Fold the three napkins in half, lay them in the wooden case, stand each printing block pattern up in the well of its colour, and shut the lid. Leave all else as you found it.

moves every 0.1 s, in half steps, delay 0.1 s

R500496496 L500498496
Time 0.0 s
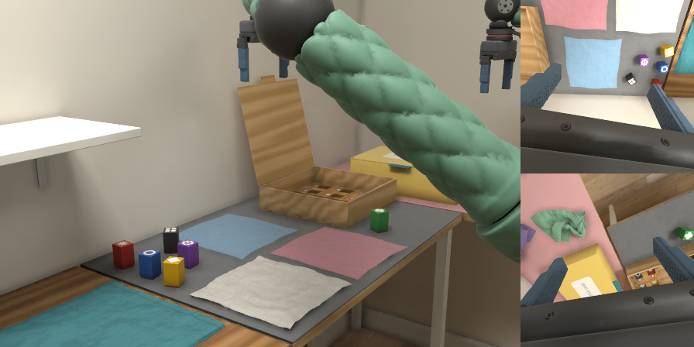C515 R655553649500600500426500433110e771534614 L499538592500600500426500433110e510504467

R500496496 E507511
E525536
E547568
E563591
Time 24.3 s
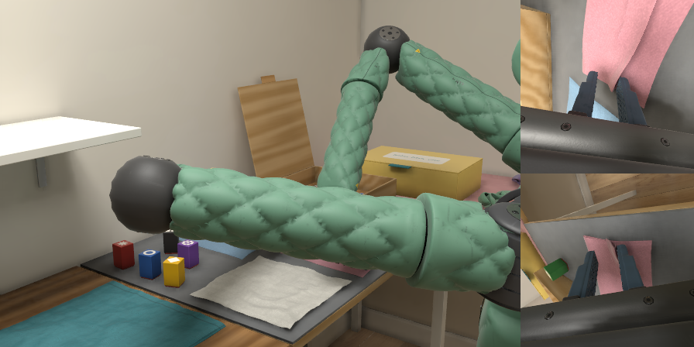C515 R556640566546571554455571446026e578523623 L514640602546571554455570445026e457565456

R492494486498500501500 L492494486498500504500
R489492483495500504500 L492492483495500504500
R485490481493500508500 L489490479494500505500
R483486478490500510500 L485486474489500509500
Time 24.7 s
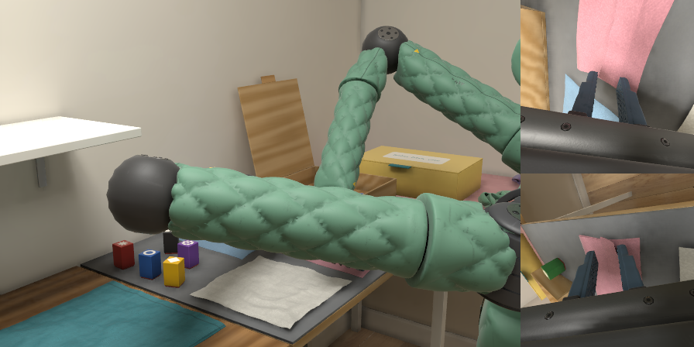C515 R554639563544573552453568444026e577523622 L512639599544573552453568444026e457564453

R482484476489500511500e509502511 L484482472486500511500
R482480476484500512500e515500516 L485480471484500515500
R480478475481500515500 L482476471482500516500
R482478476481500517500 L484476472482500516500
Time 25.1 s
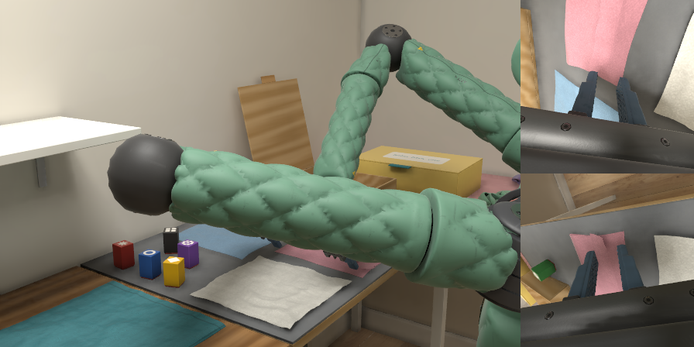C515 R549636558538581545448558438026e580522624 L508636592537581545448558438026e459556451

R483478481482500516500 L488478474481500515500
R483476481481500515500 L489476476479500516500e517450519
R485476481479500516500 L490474477479500519500
R487474483477500520500 L493472480477500520500
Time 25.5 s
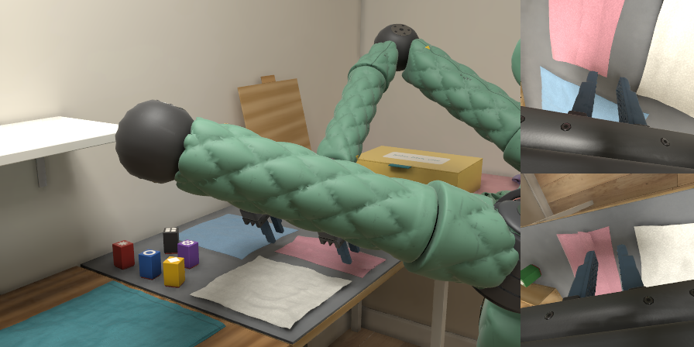C515 R545631553528590533442543431026e586522630 L505632587528590533442543431026e462544452

R487470483476500521500e544512544 L491470479476500521500
R488470484476500521500e545514546 L491468482475500520500
R488470484476500521500e544520544 L490468480475500519503
R486470485475500519500e544524544 L492470483476500521500
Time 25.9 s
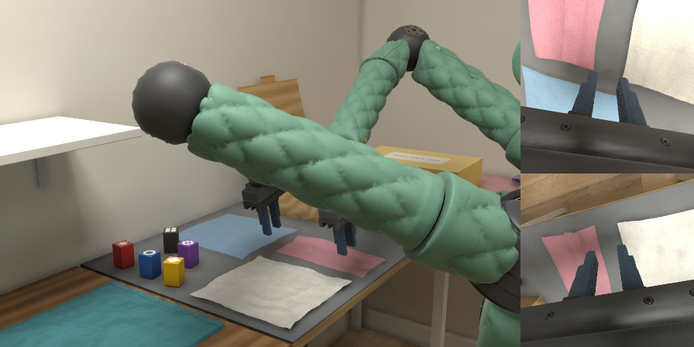C515 R542626550514598516437521425026e595523637 L502626583514598516438522425026e468531456

R489474489478500517500 L495474486479500519500
R493478490484500515500 L496478488481500515500
R495482494489500511500 L497480490486500511500
R498488494492500506500 L500488493492500506500
